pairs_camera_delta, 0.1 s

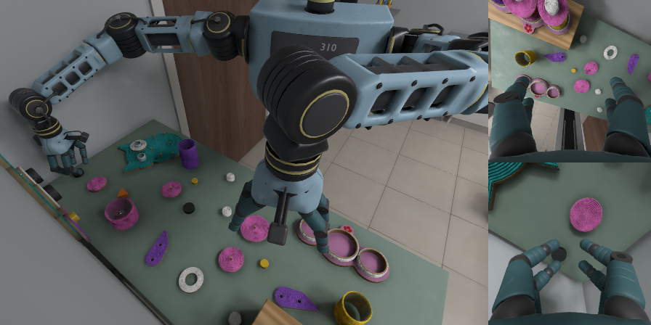R -519 11 768, 1 69 72, 5 72 -69, 28, tips 19 -22 131, 19 22 131, -19 22 130, -19 -22 131. L 54 94 379, 1 70 72, -96 -18 19, 112, tips 19 66 131, 19 -66 131, -19 -66 131, -19 66 131. Base. Camera 618, -1 -70 -72

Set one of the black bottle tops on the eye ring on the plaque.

R: position x=-29 y=-9 z=+22 rotation rx=-0.2 ry=+7.7 rz=+8.8 grip=-4 thumb thumb_x=+0 thumb_y=+0 thumb_z=+0 index index_x=+0 index_y=-2 index_z=+0 middle middle_x=+0 middle_y=-2 middle_z=+0 ring ring_x=+0 ring_y=+2 ring_z=+0 | L: position x=+0 y=+0 z=+0 | base forward=+0 left=+0 turn_left=+0.0
